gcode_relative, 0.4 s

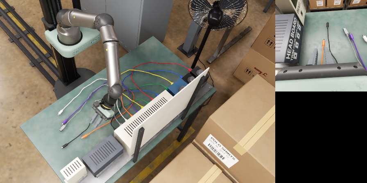R 663 -284 996, 3 -67 -74, -100 -5 0, 21. Camera 1180 -584 2336, -33 39 -86, 68 73 7

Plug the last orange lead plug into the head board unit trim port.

G91 G1 X-5.4 Y-45.4 Z-30.1 A0.3 B0.1 C-11.8 S20.6
